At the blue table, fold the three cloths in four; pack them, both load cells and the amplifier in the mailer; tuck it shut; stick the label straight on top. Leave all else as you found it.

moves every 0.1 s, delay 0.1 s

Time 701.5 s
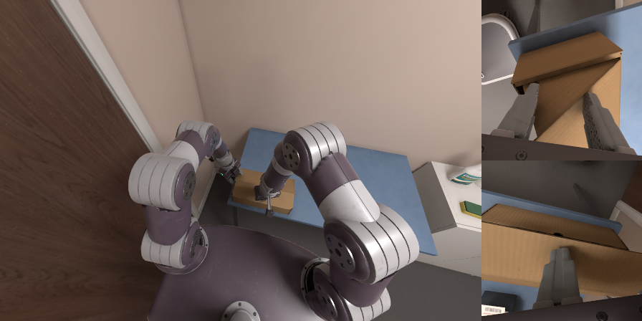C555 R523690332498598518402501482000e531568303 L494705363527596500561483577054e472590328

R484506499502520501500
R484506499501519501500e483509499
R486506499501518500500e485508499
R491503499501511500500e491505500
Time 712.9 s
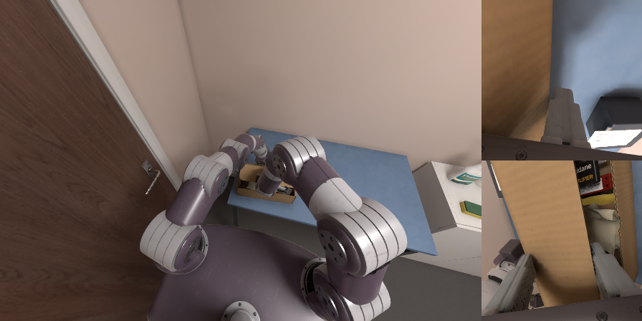C555 R530690360515577562481564425067e529579305 L536720395534594510525481595000e493622340

R501507506
R502507506
hold
hold
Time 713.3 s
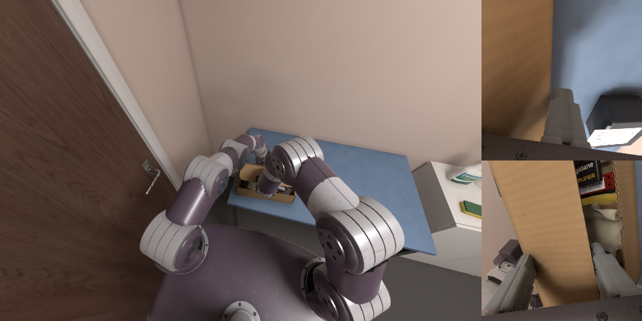C555 R530691361515576564481566427067e529581307 L537719396534593510525480595000e493623341

hold
hold
R500501500497501500503
R499496496497501500505
R498492493 L499503497
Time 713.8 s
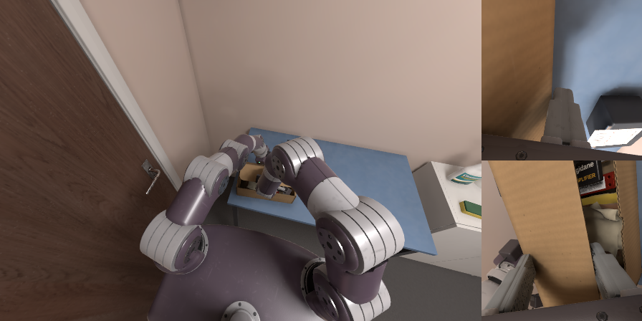C555 R530691361515576564481565427070e529581306 L536720396534593510525481595000e493623341

R497489490
R497488489500500500500
R498488490500500500504
R499488490
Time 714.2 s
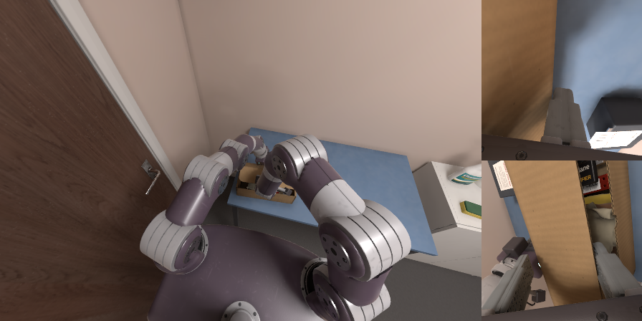C555 R529687357516577562481564426072e528576303 L536720395534594510524481595000e493622340

R500488489
R500488489
R500488489500500499504
R501488491
